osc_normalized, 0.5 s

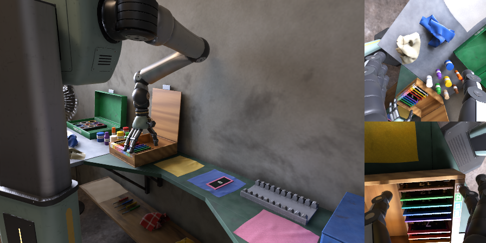R 369 -85 79, -3 -7 -100, -90 44 0, 118, tips 0 -69 146, 23 88 140, 0 67 147, -23 87 140. L 368 373 303, -1 0 -100, 97 25 -1, 126, tips 0 76 145, 23 -74 147, 0 -74 147, -23 -74 147. Base. Camera -543 -585 454, 92 32 -24, 33 -94 2

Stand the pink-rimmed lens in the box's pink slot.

[-0.001, -0.015, 0.144, 0.000, 0.001, -0.007, -0.94, 0.000, -0.006, -0.004, 0.000, 0.049, -0.037, 0.000, 0.005, -0.007, 0.000, 0.052, -0.040, 0.000, 0.000, 0.000, 0.000, 0.000, 0.000, -1.00, 0.000, 0.000, 0.000, 0.000, 0.000, 0.000, 0.000, 0.000, 0.000, 0.000, 0.000, 0.000, 0.000, 0.000, 0.000]
